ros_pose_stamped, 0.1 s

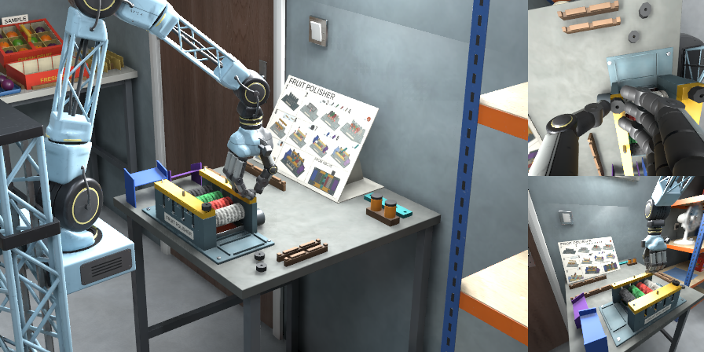R 541 -114 141, 0 0 -100, -97 23 0, 21, tips 0 -21 175, 30 16 176, 0 23 178, -30 15 176. Base. Camera -761 -1802 1104, 57 72 -40, 78 -62 0
pose: {position: {x: 0.5405, y: -0.1138, z: 0.1414}, orientation: {x: 0.619, y: -0.785, z: -0.001, w: 0.002}}
gripper: {position: 0.0212}
thumb: {thumb_x: 0.0000, thumb_y: -0.0210, thumb_z: 0.1746}
index: {index_x: 0.0303, index_y: 0.0156, index_z: 0.1757}
middle: {middle_x: 0.0000, middle_y: 0.0235, middle_z: 0.1783}
ring: {ring_x: -0.0303, ring_y: 0.0155, ring_z: 0.1759}
base: {forward: 0.0000, left: 0.0000, turn_left: 0.000}

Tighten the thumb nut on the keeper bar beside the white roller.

pose: {position: {x: 0.5404, y: -0.1139, z: 0.1423}, orientation: {x: 0.621, y: -0.784, z: -0.001, w: 0.002}}
gripper: {position: 0.0065}
thumb: {thumb_x: 0.0000, thumb_y: -0.0201, thumb_z: 0.1747}
index: {index_x: 0.0303, index_y: 0.0188, index_z: 0.1770}
middle: {middle_x: 0.0000, middle_y: 0.0166, middle_z: 0.1764}
ring: {ring_x: -0.0303, ring_y: 0.0185, ring_z: 0.1769}
